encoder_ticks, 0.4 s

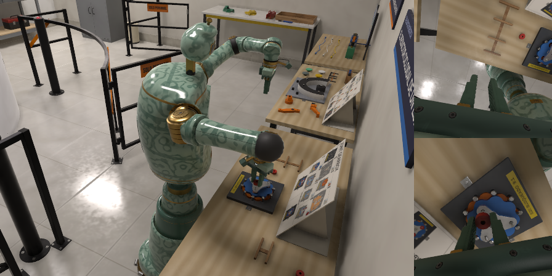R joints 107 33 -125 124 -119 71 -154, 352 -142 98, 1 1 -100, -70 71 0, 26. L joints 120 55 -92 114 -114 126 -2, 399 251 350, 0 0 -100, -31 -95 0, 22. Torso joints 381. Base. Camera 166 -1167 968, -3 84 -54, 100 6 4
3260,2428,626,3465,696,2861,299,26,3408,2677,1002,3344,750,3477,2027,22,381,0,0,2048

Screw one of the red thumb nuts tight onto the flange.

3227,2422,615,3444,674,2839,308,0,3408,2678,1002,3344,750,3477,2027,22,381,0,0,2048
